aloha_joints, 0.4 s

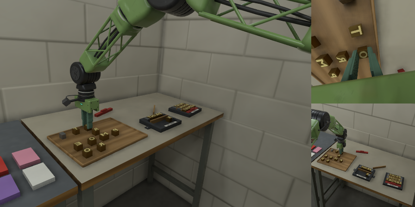R joints -8 70 62 0 48 -85, 1086 142 17, 0 0 -100, 100 6 0, 24. Torso joints 816. Base. Camera 370 531 395, 62 -72 -30, -74 -67 8
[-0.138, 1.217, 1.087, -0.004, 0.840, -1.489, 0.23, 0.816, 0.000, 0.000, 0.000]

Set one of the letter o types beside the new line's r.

[-0.121, 1.156, 1.142, -0.004, 0.845, -1.506, 0.12, 0.816, 0.000, 0.000, 0.000]
